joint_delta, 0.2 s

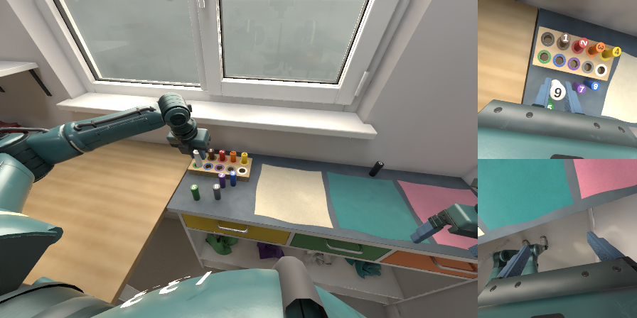R joints 31 72 -30 106 76 -96 25, 399 -413 878, 0 0 -100, 0 -100 0, 110. L joints 72 58 -71 109 66 -85 55, 501 270 922, 33 2 -94, 9 -100 1, 25. Torso joints 366. Base. Head 15 42. Camera 110 22 1301, 72 19 -67, 26 -97 0

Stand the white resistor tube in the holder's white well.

L520424499456491470522495
